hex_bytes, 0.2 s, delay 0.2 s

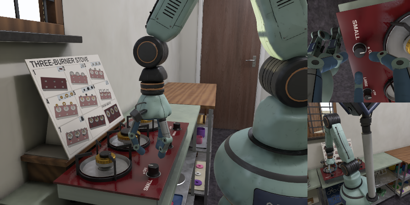R 0 264 596, 2 100 -1, -58 2 81, 46, tips 0 -32 146, 27 15 146, -26 15 147. Base. Camera 408, 0 23 97, 100 0 0

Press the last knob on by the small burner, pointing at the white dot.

7F67F56D480080080045480080080080D8058017F3802801800800800
